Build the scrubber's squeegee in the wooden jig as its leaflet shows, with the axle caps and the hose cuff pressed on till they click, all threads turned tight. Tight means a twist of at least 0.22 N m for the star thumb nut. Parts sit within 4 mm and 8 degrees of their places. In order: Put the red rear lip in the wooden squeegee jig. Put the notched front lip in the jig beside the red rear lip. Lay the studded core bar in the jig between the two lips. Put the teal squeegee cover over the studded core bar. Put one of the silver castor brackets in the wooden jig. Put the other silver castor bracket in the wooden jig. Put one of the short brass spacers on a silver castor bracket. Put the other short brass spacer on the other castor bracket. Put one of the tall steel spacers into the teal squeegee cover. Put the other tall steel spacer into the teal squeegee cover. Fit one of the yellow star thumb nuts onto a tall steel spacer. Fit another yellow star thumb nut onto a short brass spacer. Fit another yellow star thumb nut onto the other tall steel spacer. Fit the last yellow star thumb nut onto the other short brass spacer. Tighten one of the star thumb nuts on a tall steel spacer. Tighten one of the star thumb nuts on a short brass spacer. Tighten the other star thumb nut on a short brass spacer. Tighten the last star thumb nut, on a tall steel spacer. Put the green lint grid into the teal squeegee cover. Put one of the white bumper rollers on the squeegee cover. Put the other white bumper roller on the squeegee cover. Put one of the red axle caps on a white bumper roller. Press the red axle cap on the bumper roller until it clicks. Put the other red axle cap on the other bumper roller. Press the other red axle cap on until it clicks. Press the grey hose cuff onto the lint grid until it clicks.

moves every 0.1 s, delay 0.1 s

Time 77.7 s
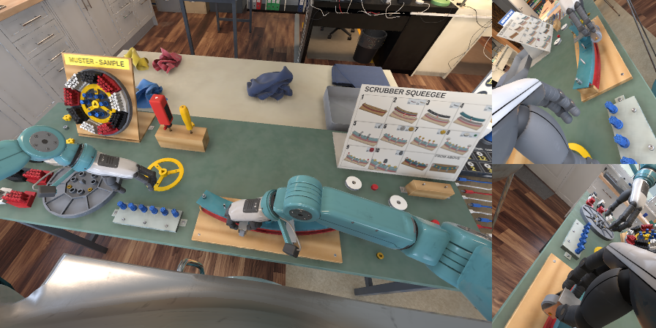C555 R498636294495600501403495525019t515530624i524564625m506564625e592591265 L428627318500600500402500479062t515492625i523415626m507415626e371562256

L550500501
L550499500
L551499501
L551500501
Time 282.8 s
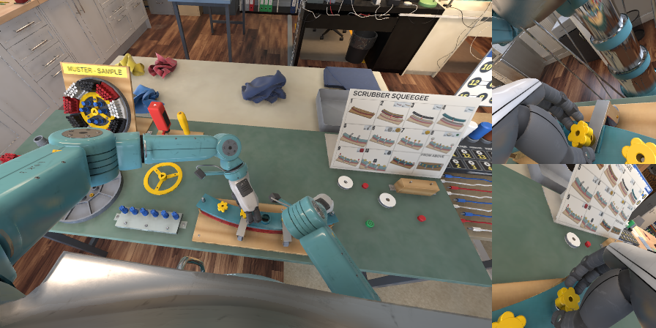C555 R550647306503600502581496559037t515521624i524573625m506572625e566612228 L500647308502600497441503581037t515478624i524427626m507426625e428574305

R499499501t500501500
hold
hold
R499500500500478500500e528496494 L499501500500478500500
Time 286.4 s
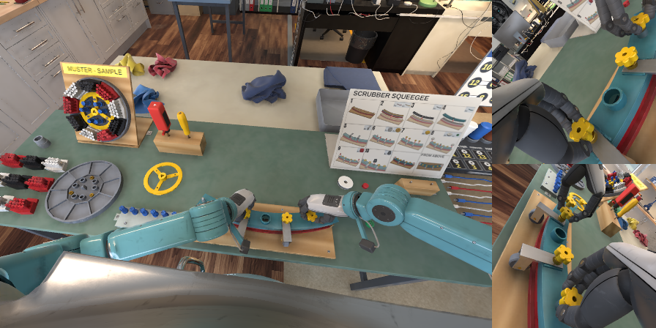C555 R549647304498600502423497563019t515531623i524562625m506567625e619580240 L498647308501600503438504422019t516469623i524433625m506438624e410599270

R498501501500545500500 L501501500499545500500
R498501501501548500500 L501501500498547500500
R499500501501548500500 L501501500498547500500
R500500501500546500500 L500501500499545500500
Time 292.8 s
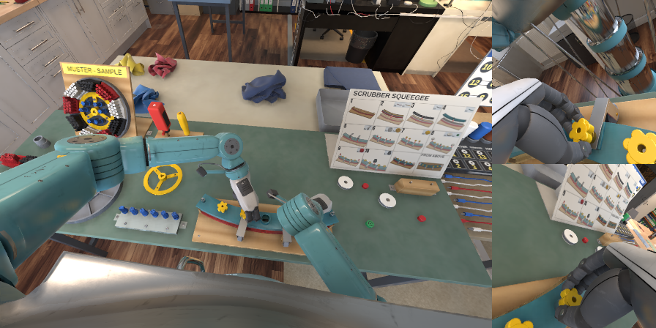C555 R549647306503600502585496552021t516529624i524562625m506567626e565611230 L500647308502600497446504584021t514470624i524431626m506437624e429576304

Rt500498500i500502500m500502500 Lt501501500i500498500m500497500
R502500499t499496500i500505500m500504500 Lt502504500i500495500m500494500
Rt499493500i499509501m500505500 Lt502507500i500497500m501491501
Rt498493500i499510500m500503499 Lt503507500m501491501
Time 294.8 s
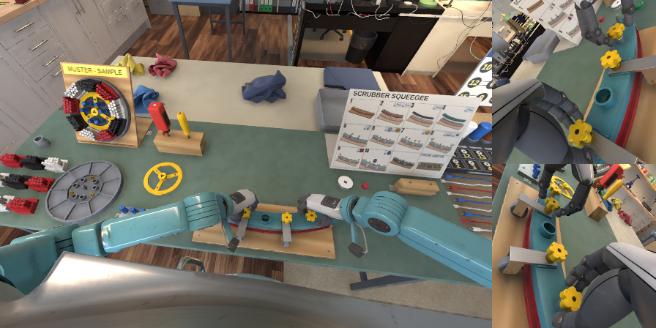C555 R549648304498600502416498554036t515521624i524573625m506573625e620577246 L499647308502600502446503416036t515479624i524427626m506428625e416604263

R502500502500456500500 L500500499501455501500e545520472
R500499502500450500500 L500500499501450501500e552515480
R499498501499446501500 L501500499501447501500
R499499501499445501500 L501500499500445501500e563505485
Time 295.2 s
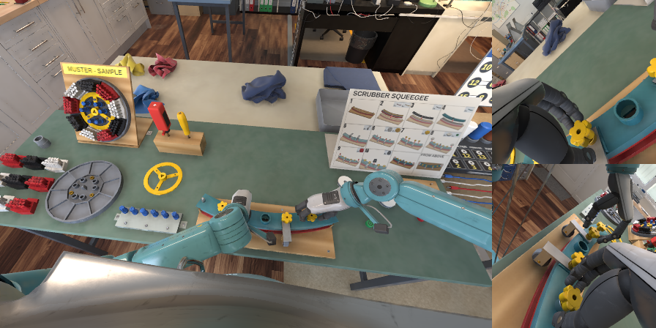C555 R550648305497600501401498490036t515521624i524573625m506573625e614576260 L499647308500600503512503401036t515479624i524427626m506428625e437611253

R500499501499457500500t500505500i500495500m500495500 L501499498500457501500t500495500i499507500m500506500
R501499501499479499500t500511500i500489500m500489500 L501499497500478501500t500490500i499512500m500511500
Rt500504500i500499500m500499500 L500500497t500497499i499503499m500502499
R501500499t501511497i499496499m500496498 L499500497t501489497i499505498m500504498
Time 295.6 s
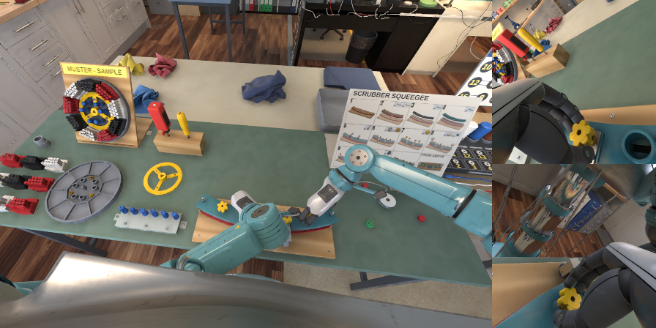C555 R550647305497600498417497444025t515527625i524566626m506567626e607576268 L499647307498600503558503418025t515474625i524433626m506435626e450611251

R502500499500500500500t502519494i499493498m500492496 Lt502480494i498511496m500506496
Rt502523492i499489497m500488496 Lt502477493i498514496m499510496
R500500499500512500500t501520493m500488495 L499500499500512500500t502480494
R499501498500533500500t502521493i498491497m499485495e521497476 L498501500500533500500t502479493i498516496m500508498
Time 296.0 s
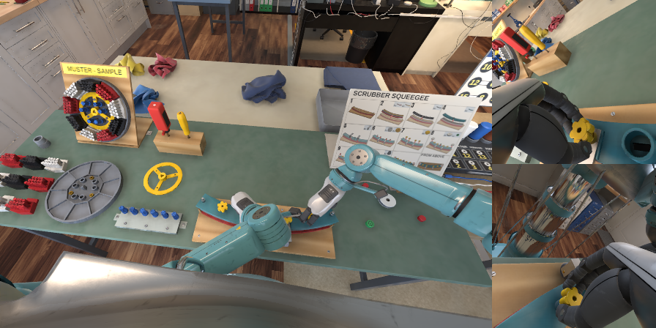C555 R551647304497600498416497446019t516531623i524563624m506568625e608576266 L499647306498600503556503417019t515469623i524432625m506438623e448611250

R499501498500548500500 L497501501500548500500i498517495
R499501498500554500500 L497501502500554500500e436491522
R499501499500552500500 L498501501500552500500
R499501499500546500500e513505466 L499501501500547500500
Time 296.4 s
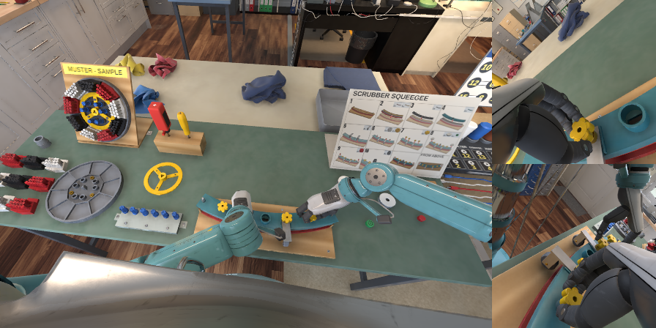C555 R550648304497600500401497511019t515532623i523563624m505567625e619574252 L498647307500600504491504400019t516469623i524432626m506438624e424608259

R499501499501542501500e504514466 L499501501499542500500
R499501499501541501500 L500501501499541500500
R498501500500541500500 L500501500499542499500e469470535
R498501500500543500500 L500501500499544499500
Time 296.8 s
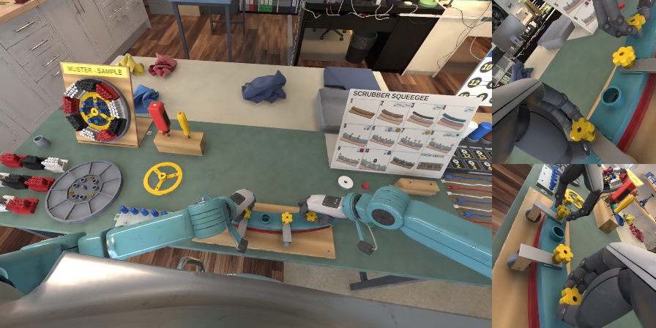C555 R549648304498600502425497566019t516532623i523563624m505567625e619582239 L498647308502600503435503424018t516469623i524432626m506438624e409598271

R498501501501546500500 L501501500499546500500
R499500501501549500500t501521492 L501501499499548500500
R500500501501548500500 L501501499499547500500
R500501502500546500500 L500502500499545500500
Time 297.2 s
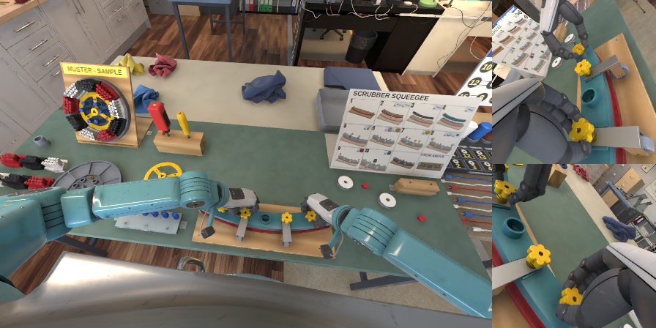C555 R548647304499600503482497598019t516532623i523563624m505567625e604597227 L499647308503600501402503482018t515469623i524433626m506438624e406582290

R501500502500545499500 L500502500499544500500
R501500502500546499500 L500501499499545500500
R501501502500548499500 L501501499499548500500
R502500502500551499500t499521492e438515512 L501501498499552501500
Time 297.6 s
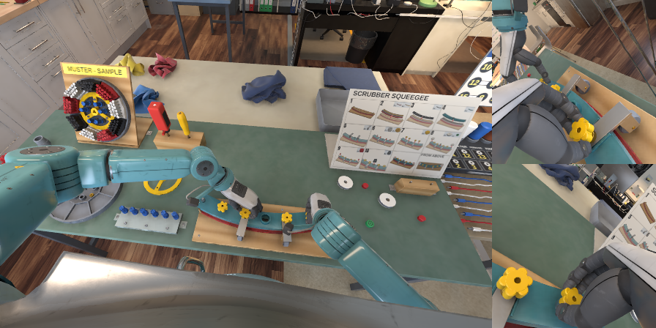C555 R548648305501600503548497588018t517531624i523563624m505567625e579609226 L500647309503600499411503545018t515468623i524432626m506438624e418576300

R502500501500546499500t499514496i499495499m501491497 L501501498499547501500t502487496i499511497m500505498
R502500500500527499500t500503499i500499500m500498499 L500500497499528500500t501497499i500502499m500501499
R502500498500509500500t501500500i500501500m500501500 L498500496500510500500t500501500i500499500m500499500
R503500498t500499500i500502500m499502500 Lt500501500i499498500m500498500
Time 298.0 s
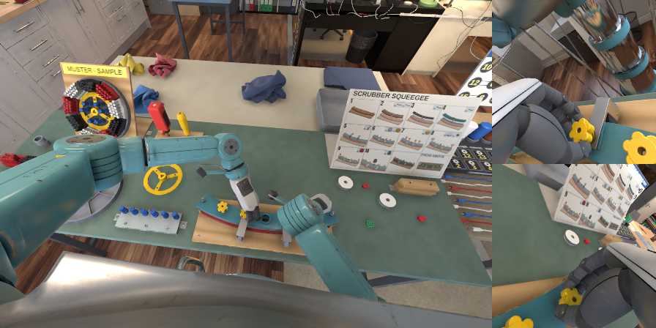C555 R549648306503600502585497552020t517530624i523563625m505567625e564612230 L500647308503600497446504584020t514470623i525432625m506437624e429576304

Rt499499500i500503500m500502500 L498500496t501501500i500498500m500497500
Rt499499500i500503500m500503500 Lt501501500i500497500m500497500
Rt498495500i500506500m500504500 Lt502506500i500495500m501492501
Rt496494500i500507501m501503500 Lt503507500i500498500m501492501
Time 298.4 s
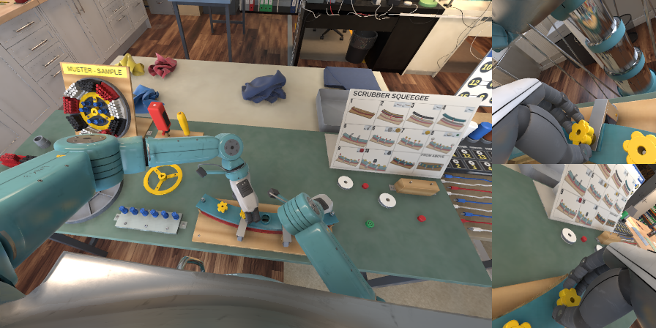C555 R549647306503600502586497551027t519527624i524567625m505570625e565612230 L500647308503600497446504584027t513473624i524429626m506434624e429576304

Rt496494500i500505501 Lt504506500m501492501
R500500500t497496500i500502500 L500500500t502504501m500497501
R500500500500499500500t499499500 Lt500500501m500500501
R500500500500484500500t500501500 L500500501500484500500
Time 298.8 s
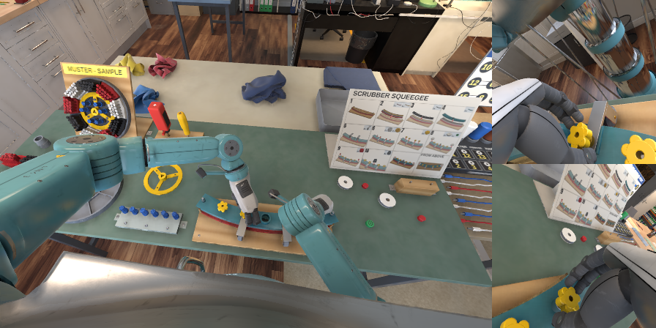C555 R550648305503600502585497552037t515520624i524572625m506572625e565612230 L500647307502600497446504584039t516481624i524428626m507426625e429576304

R499500500500462500500 L499501501500463501500m500501500
R499500499500451500500e561488487 L499500500500451500500
R500499498500450500500 L499500500501449500500
R500499499500451500500 L500500499500451499500e466511475
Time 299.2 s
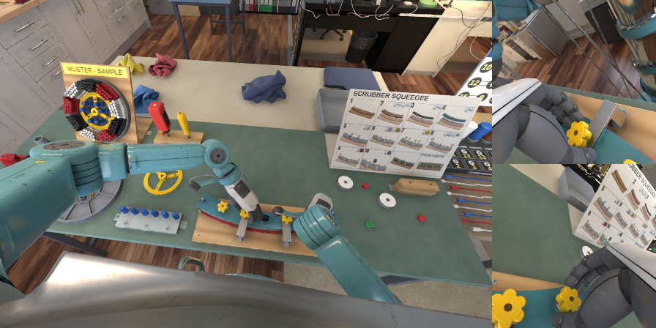C555 R549648305502600503547496588036t515521624i524572625m506572625e587607225 L499648308502600499411502545037t516479625i524428626m507427626e414577299

R499500500500451501500 L500499499500452499500e473526463
R500500499500451501500 L499499499500452499500
R500499499500450501500 L500500499501451499500
R501499499499450501500 L500500500501450499500
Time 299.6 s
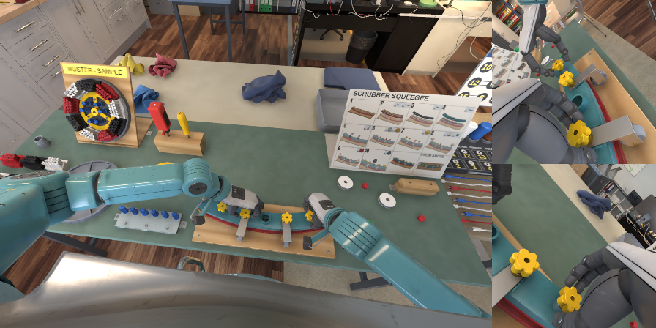C555 R549648305501600504477497597036t515521624i524572625m506572625e610593230 L499648307503600500403502477037t516479625i524428626m507427626e406589283

R502500500499452501500 L500499501501451500500
R502500500500455501500 L499499501501453500500
R502499501500457501500 L499499500501456500500
R502499502499458501500e506474537 L499500499501457501500
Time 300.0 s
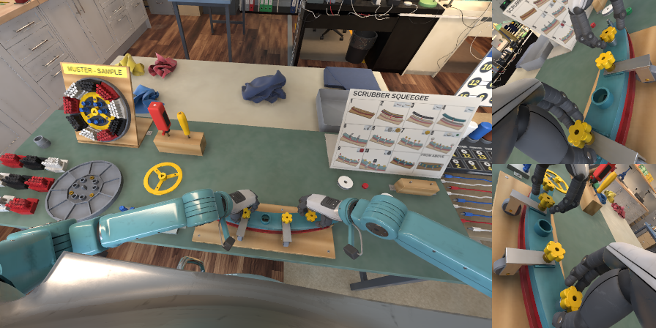C555 R549648304499600502421497561036t515521624i524572625m506572625e620578244 L499647307503600502440503420037t515479625i524428626m507427626e414603265

R502499502499458501500 L500500499501457501500
R501499502499453501500 L501501499501453501500e550518474
R500499501500448501500 L501501499500448501500e557513481
R500499501500446501500 L501500499500446501500
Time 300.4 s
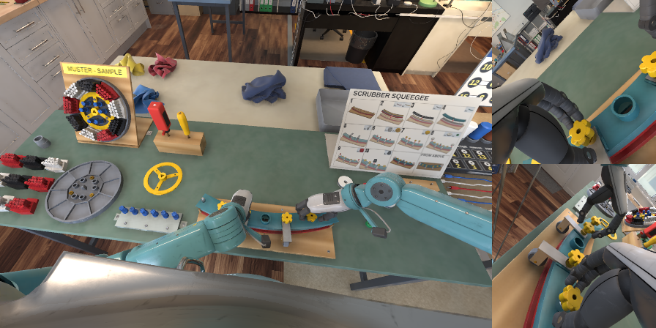C555 R550648304497600500400497499036t515521624i524572625m506573625e616575258 L499648307501600503502503400037t515479625i524428626m507427626e434610254

R500499501499449500500t500503500i500499500m500497500 L501499499500449501500t500496500i500503500m500504500
R500498501499468500500t500508500i500493500m500492500 L500499497500467502500t500491500i500509500m500509500
R500499501500488499500t500510500i500490500m500490500 Lt500497499i499502499m500502499
R502500500500498499500t500501500i500491500m500495500 L499500497500498501500t500489497i499506499m499505498
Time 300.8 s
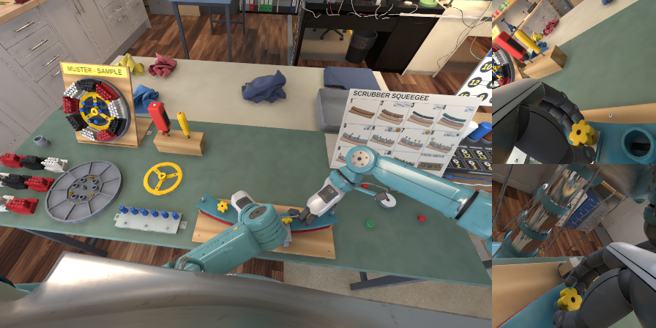C555 R550647304496600498417496445028t515526624i524568625m506568626e607576268 L499647307498600503557503418027t515474625i524432626m507433626e450611249

Rt501504499i500502500m500498499 Lt501480494i498509497m499508497
R502501500t501514496i499500499m500493497 L500501498t502476492i498514496m499511496
R502501499500504500500t502524492i499494497m500488494 L500501499500503500500t502480493i498515496
R501501498500522500500t502523492i499492497m500486494 L499501500500522500500t503479493i498517495m500507497e472501506
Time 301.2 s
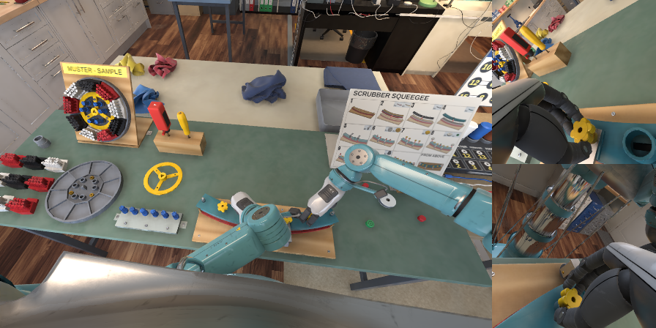C555 R551647304497600498417496445023t516529624i523565625m506568626e608576267 L499647306498600503557503418019t515469623i524432625m506438623e450611249

R500501498500542499500t501521493i499491498m499484494 L498501501500542500500
R499501498500552499500 L498501501500552500500e437495519
R499501498500554500500 L499501501500554500500
R499501499500549501500m500484494 L499501501499549500500
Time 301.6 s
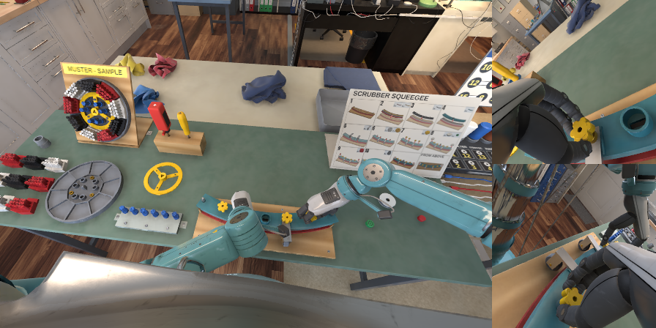C555 R550648304498600500400498501019t515531623i524563624m505567625e618575254 L498647307500600504501504400018t516469623i525432625m506438623e427609257

R499501499500544501500e508508466 L499501501499544500500
R499501499501541500500 L500501500500542500500
R499501499501541500500 L500501500500541500500
R499501500501542500500 L501501500499542500500
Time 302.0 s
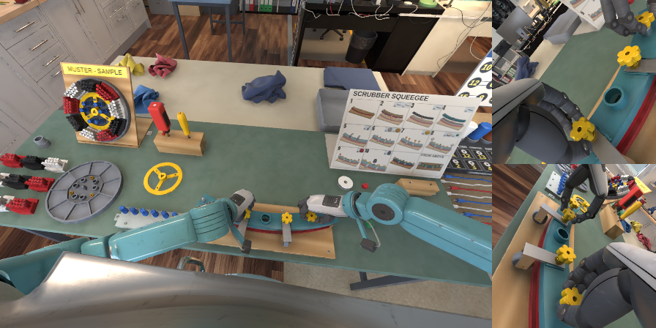C555 R549648304498600502420497560019t515532623i524563624m506568625e620580240 L498648308502600504440504420018t516468623i525432625m506438623e411600268

R499501500500545501500 L501501500499545500500e480465544
R499501501500548500500 L501502499499548500500
R500501501501549500500 L501502499498548500500
R500501501501547500500 L501501499498545500500
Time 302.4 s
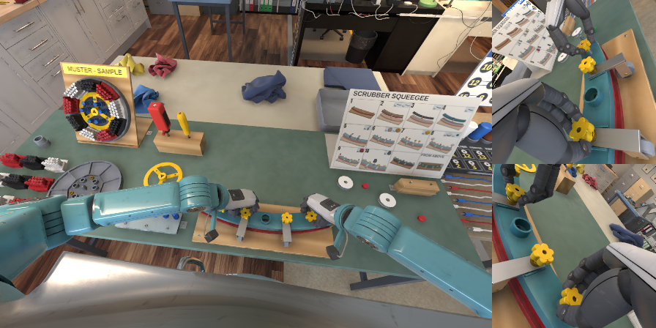C555 R549648304499600503474497596019t515531624i524562624m506567625e607596228 L499648308503600502404503474018t515468623i525432625m506437623e406584287

R501501501500545500500 L500501499499544500500
R501501501500546499500 L500502499499545500500e525488524
R501501502500548499500 L501501499499547500500
R501501502500550499500 L501501498499550500500
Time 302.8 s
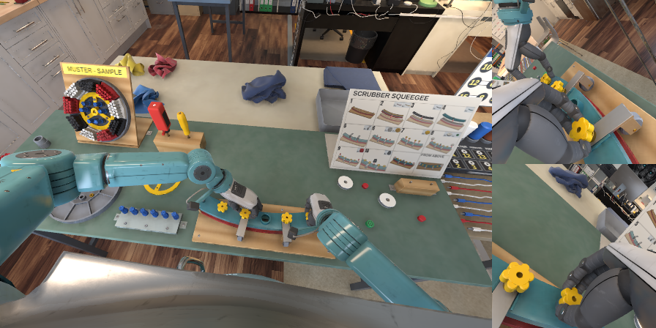C555 R548648305501600503539497592019t516531624i524563624m506567625e583608225 L499648309503600499407503537018t515468623i525432625m506437623e415577299

R502501501500552499500t499519494i499494498m500486495 L501501497499552501500t503483494i497515496
R502500500500538499500t500509498i499497499m500494498e456505514 L500500497499539501500t502492498i499506499m500504499
R502500499500517499500t500500499i500501500m500501500 L499500496500518500500t501500500i500499500m500499500
R503500498t500499500m500501500 L498500496500505500500t501500500
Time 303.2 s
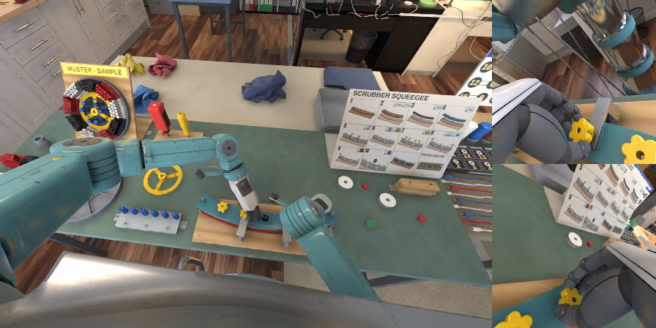C555 R549648306503600502585497553020t516530624i524562624m506567625e565612229 L500647308502600497445504583019t514469623i524432626m506437624e429577303

R503500498t500499500i500502500m500502500 Lt501501500i500498500m500498500
Rt499499500i500503500m500502500 L498501496t501501500i500497500m500497500
Rt499498500i500504500m500504500 Lt502503500i500496500m500495500
R501500499500500500500t497494500i500507501m500504500 Lt502507500m501491501
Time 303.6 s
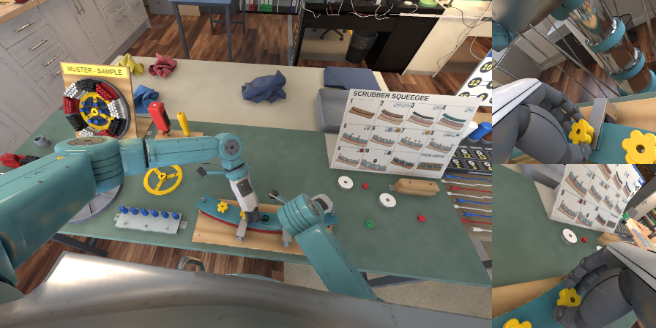C555 R549648305503600502585496552026t518527624i524566624m506569626e565612229 L500648308503600497446504584025t513472624i525429625m505435623e429577303

R501500499t496494500i499508501 L499500498t503507500i500499500m501492501
Rt496494500i500504501 Lt503506500i499500500m501495501
Rt499498500 Lt501502500m500499501
R500500500500494500500i500499500 L500500501500494500500t500500501m500501501
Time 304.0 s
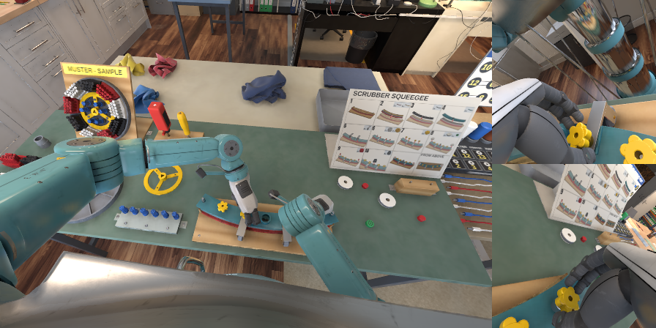C555 R550648305503600502585496552038t514520624i524573626m506573626e565612229 L500648307502600497446504584038t516480624i524427625m506426625e429577303

R500500499500474500500t501501500 L500500500500474501500t500499501
R499500499500457500500 L499500499500456501500e460501488
R499500498500450500500 L499500499501449500500
R500500499500449500500e566478496 L499500500501450499500e462506478
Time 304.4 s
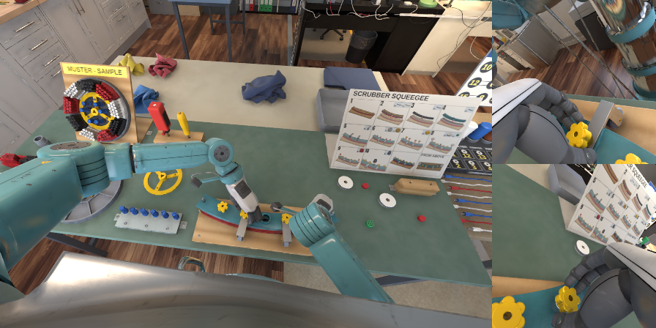C555 R550648305503600503556496583037t515521624i524572626m506573626e583609225 L499648307502600498416502554037t516479625i524427625m506427625e415577299

R500500499500451501500 L500499499500452499500e470521467
R500500499500453501500 L500499499500453499500
R500499499500452501500 L500500500501452499500e487532457
R500499499499451501500 L500500500501451499500
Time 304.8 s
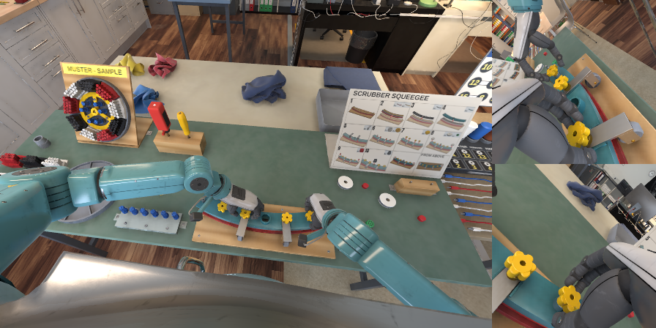C555 R549648305500600504488496599037t515521624i524572626m506573626e607595228 L499648307502600500401502486037t516479625i524427625m506427625e406587284

R501500500499451501500 L500500500501450499500
R502500500500453501500 L499499501501451500500
R503499500500455501500 L499500501501453500500
R502499501499457501500 L499500500501455501500
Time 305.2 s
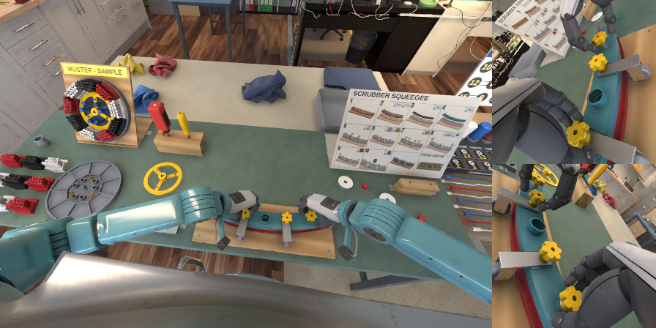C555 R549648304499600503427497568037t515521624i524572626m506573626e620580241 L499647307503600502433503425037t516479625i524427625m506427625e413602265

R502499502499457500500 L499500500501456501500e540523468
R501499502500455500500 L500500500501454501500
R501499502500451501500 L500500499500451501500e552514478
R500499501499449501500m501499500 L500500498500448501500
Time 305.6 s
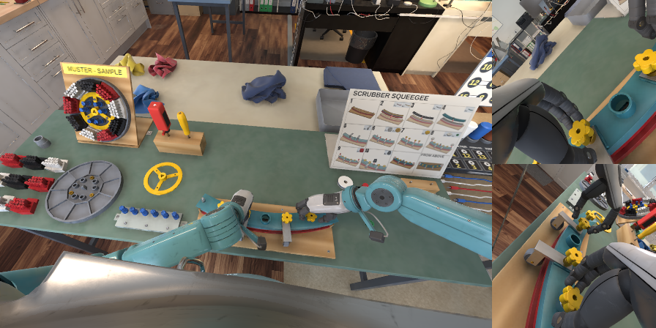C555 R550648304498600501401498510037t515521624i524572626m506573626e617575255 L499648307501600503493503400037t516479625i524427625m506427625e431610253

R500499501499449501500t500501500i500498500 L501500499501449501500t500497500i500502500m500502500
R500499501499465500500t500507500i500492500 L501500498500464501500t500492500i500507500m500508500
R500499500499485500500t500509500i500492500m500499500 L500500497t500494500i500506500m500505500
R501500499t500506499i500498499m500495499 L499500498500497501500t500490498i500505499m500504499
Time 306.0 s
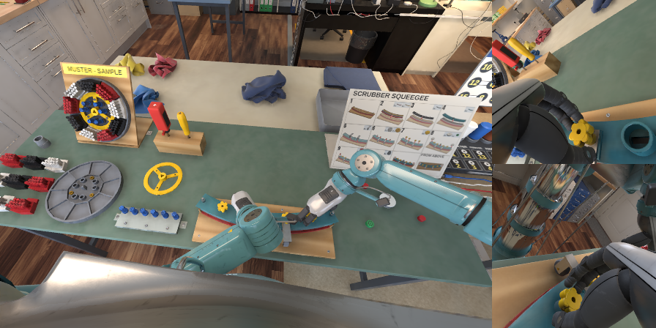C555 R550648304497600498412496453030t515525624i524567626m507572626e609577265 L499648307499600503551503414028t516475625i524431626m506432626e448611248

Rt501513496i499495498m499489497 L499500497t501484495i499508498m500506497
R501500500t502517495i499492498m499488497 Lt501482494i498510497m500507497
R501500500500501499500t501511497i499495499m500492498 L499500498500501501500t501483494i498512496m500507497
R501500499500518499500t501512497i499496499m500491497 L498500499500517501500t502482494i498514496m499507498
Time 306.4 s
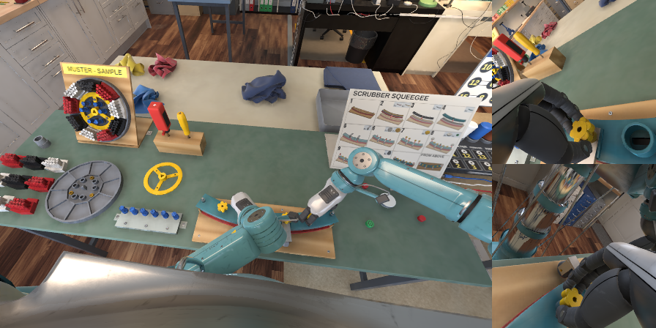C555 R551648304497600498412496452020t515530623i523563625m506568625e609577265 L499648306499600503551503414020t516468623i524431626m506437624e448611248

R500501498501539500500t501513496i499495499m500490497e525495471 L498501500500538500500t502481493i498515496m499507497
R499501498501549500500t502516495i499494498m500489496 L497500501500549500500t501479493i498516496m499508498
R500501498500549500500t502518494i499493498m500487496 L498500501500550500500m500508497
R500501498500547500500t503520493i499492497m500486495e515500467 L499501501499547500500e447485527
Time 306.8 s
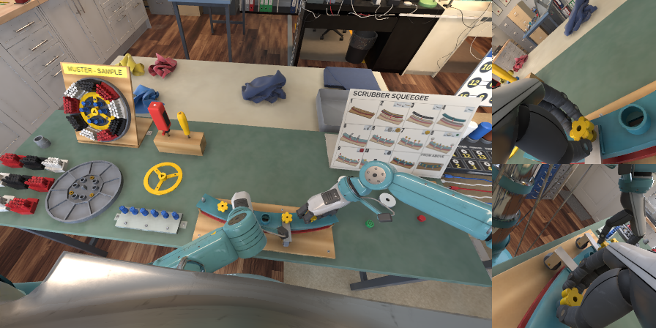C555 R550648304497600500400497504020t515531623i523563625m506568625e619575253 L498648307500600504500504400018t517468623i525431626m506437624e428610253

R499501499500544500500e507511466 L499501501499544500500
R499501499500541501500t503521493i498490497m499484494 L500501500499542500500
R499501499500542501500 L500501500500543500500
R499501499500545500500e483532464 L501501500499546500500
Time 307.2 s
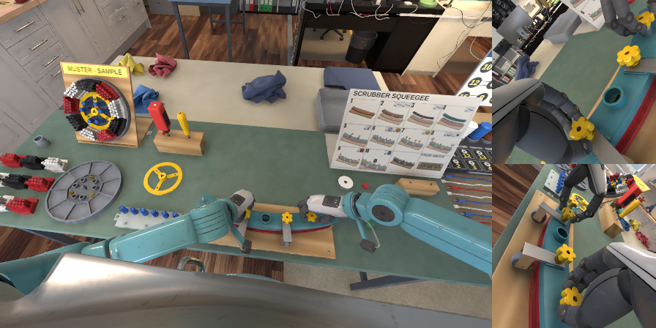C555 R549648304498600502421497562019t515532623i524563624m506568625e619581240 L498648308502600503441504420018t516468623i525431626m506437624e411601267

R499501500501548500500 L501501499499548500500
R500501501501550500500 L501501499499549500500
R500500501500551500500 L501501499499549500500
R501500501500550499500 L501501499498548500500
